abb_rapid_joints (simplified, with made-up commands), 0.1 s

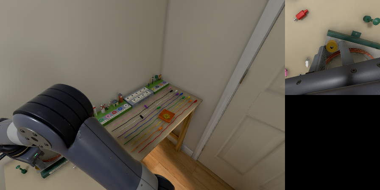R joints -33 37 76 1 66 -92, 475 269 868, 0 1 -100, 82 57 0, 31. Torso joints 390. Base. Camera 6 97 1428, 59 -52 -62, -66 -75 0
MoveAbsJ [-32.7,37.2,76.2,0.6,66.3,-92.4], v10, fine, tool0;
g_MoveTo 30.6;
Set_torso [390.0];
Set_base [0.0,0.0,0.0];

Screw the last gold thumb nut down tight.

MoveAbsJ [-32.9,37.3,76.2,0.2,66.3,-119.5], v20, fine, tool0;
g_MoveTo 13.7;
Set_base [0.0,0.2,0.0];
